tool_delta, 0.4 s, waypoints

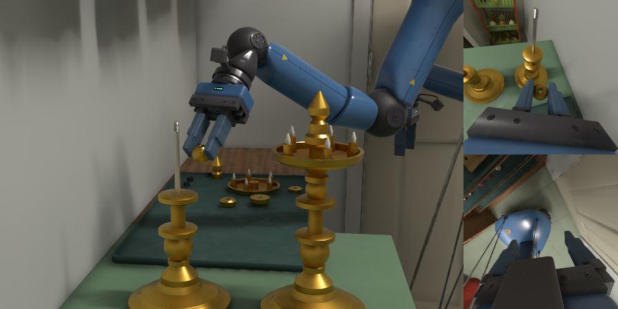R 495 388 1792, 0 100 0, 49 0 87, 94. L -51 227 1043, -36 71 -61, -87 -1 50, 30. Base. Camera 1230, 0 22 98, 100 0 0

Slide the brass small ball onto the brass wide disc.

R500500500 L623474481510500491490 B500500500
